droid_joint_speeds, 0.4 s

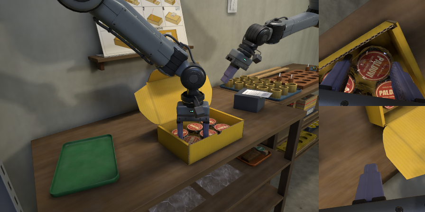R joints 3 50 -72 133 3 -58 95, 241 -61 167, 38 39 -84, 18 86 48, 0. L joints 47 57 -119 121 -33 -50 85, 142 250 49, 0 0 -100, 74 68 0, 67. Torso joints 595. Base. Camera -244 669 390, 74 -56 -36, -62 -78 -7

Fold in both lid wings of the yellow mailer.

[0.00, 0.00, 0.00, 0.00, 0.01, 0.00, -0.01, 1.00, 0.40, 0.68, 0.04, 0.58, -0.30, 0.25, 0.17, 0.71, -0.001, 0.000, 0.000, 0.000]
